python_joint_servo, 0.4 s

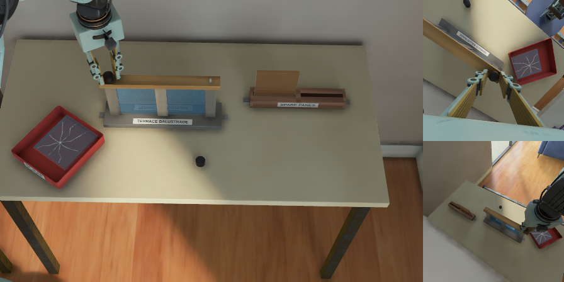R joints 17 36 103 0 41 -44, 762 -218 224, 0 0 -100, -46 89 0, 38. Torso joints 161. Camera -313 -532 1614, 52 0 -85, 2 -100 1
arm.servo_j([0.289, 0.632, 1.791, -0.002, 0.718, -0.770])
arm.gripper.move(0.038)
torso.move(0.161)

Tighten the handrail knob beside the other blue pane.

arm.servo_j([0.289, 0.633, 1.790, 0.000, 0.718, -1.437])
